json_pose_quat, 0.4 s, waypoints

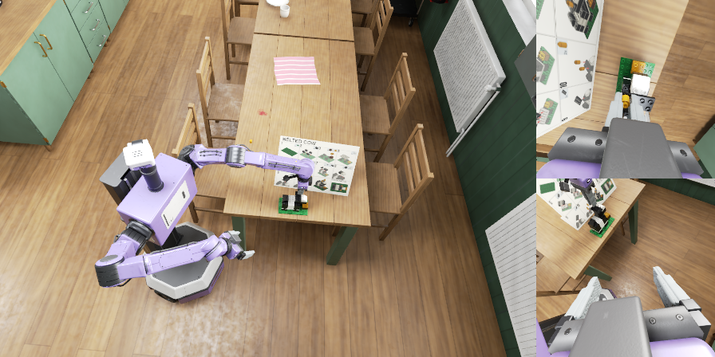R 505 -71 1091, 31 57 -76, 88 -48 0, 94. L 605 394 886, 0 0 -100, 34 -94 0, 14. Base. Camera 772 -557 2431, -19 51 -84, 91 40 4
{"right": {"position": [0.505, -0.071, 1.091], "rotation": [0.177, -0.807, -0.479, -0.296], "gripper": 0.094}, "left": {"position": [0.605, 0.394, 0.886], "rotation": [0.001, -0.985, -0.174, -0.001], "gripper": 0.014}, "base": [0.000, 0.000, 0.000]}

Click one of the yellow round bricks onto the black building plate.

{"right": {"position": [0.506, -0.070, 1.091]}, "left": {"position": [0.605, 0.394, 0.881], "rotation": [0.001, -0.985, -0.174, 0.000], "gripper": 0.000}}
